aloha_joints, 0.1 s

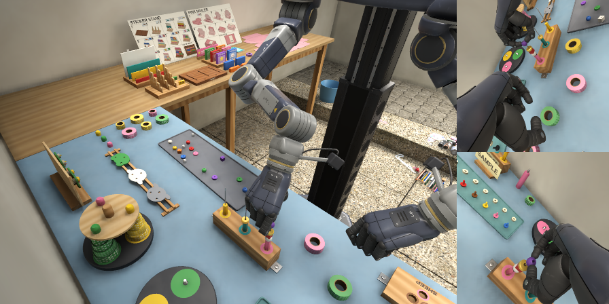R joints -11 62 -63 58 24 -68 49, 583 141 934, 3 1 -100, 96 28 3, 4, tips 17 33 106, 19 59 108, 7 44 66, -10 41 59, -22 40 53. L joints 76 51 -70 90 78 -78 -47, 473 321 942, 2 -2 -100, -66 75 -3, 13, tips 18 -27 107, 17 -67 108, 7 -44 74, -10 -40 66, -21 -39 59. Torso joints 631. Base. Camera 907 356 1444, -53 -58 -62, -74 67 0
[1.332, 0.894, -1.228, 1.562, 1.355, -1.365, -0.818, 0.14, 0.018, -0.027, 0.107, 0.017, -0.067, 0.108, 0.007, -0.044, 0.074, -0.010, -0.040, 0.066, -0.021, -0.039, 0.059, -0.198, 1.077, -1.102, 1.012, 0.417, -1.182, 0.850, 0.04, 0.017, 0.033, 0.106, 0.019, 0.059, 0.108, 0.007, 0.044, 0.066, -0.010, 0.041, 0.059, -0.022, 0.040, 0.053, 0.631, 0.000, 0.000, 0.000]

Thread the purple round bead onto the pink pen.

[1.332, 0.894, -1.228, 1.562, 1.355, -1.365, -0.818, 0.14, 0.018, -0.027, 0.107, 0.018, -0.067, 0.108, 0.007, -0.044, 0.074, -0.010, -0.040, 0.066, -0.021, -0.039, 0.060, -0.201, 1.060, -1.106, 0.994, 0.403, -1.155, 0.854, 0.00, 0.018, 0.035, 0.104, 0.019, 0.056, 0.107, 0.007, 0.044, 0.066, -0.010, 0.041, 0.059, -0.021, 0.041, 0.053, 0.631, 0.000, 0.000, 0.000]
